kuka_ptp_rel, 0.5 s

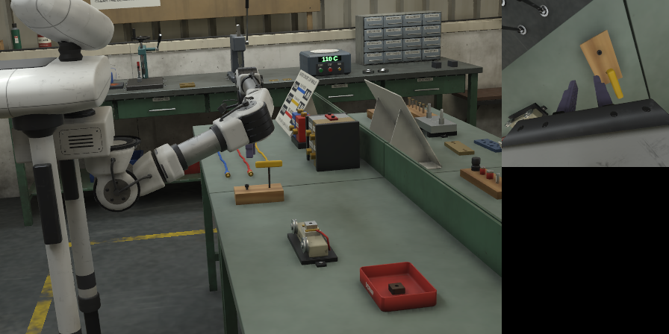R joints -4 108 -84 84 108 -98 107, 608 411 167, -1 -1 -100, 28 96 -2, 31. Torso joints 588. Base. Camera 387 -1581 675, 11 96 -27, 99 -12 -5

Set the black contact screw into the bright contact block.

PTP_REL {A1 -5.99, A2 -4.47, A3 -2.23, A4 -3.38, A5 -4.64, A6 1.75, A7 -9.33}
GRIP(27.7)
